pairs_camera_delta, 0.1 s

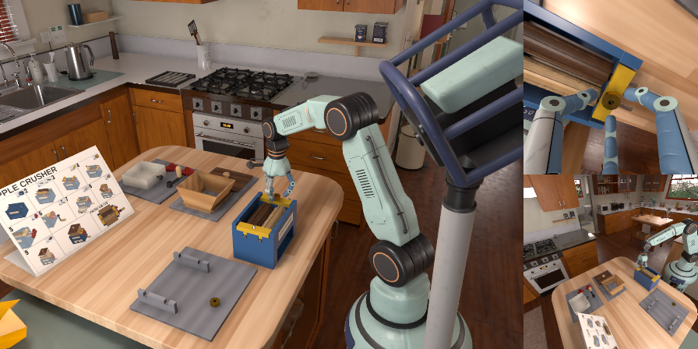R 51 66 1418, 1 86 51, 49 -45 75, 46, tips 0 -31 146, 27 15 147, -27 16 146. Base. Camera 1845, -1 -87 -50

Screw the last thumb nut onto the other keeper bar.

position x=-5 y=-12 z=-13 rotation rx=+0.1 ry=-0.5 rz=-0.1 grip=-1 thumb thumb_x=+0 thumb_y=+0 thumb_z=+0 index index_x=+0 index_y=+0 index_z=+0 middle middle_x=+0 middle_y=+0 middle_z=+0 | base forward=+0 left=+0 turn_left=+0.0
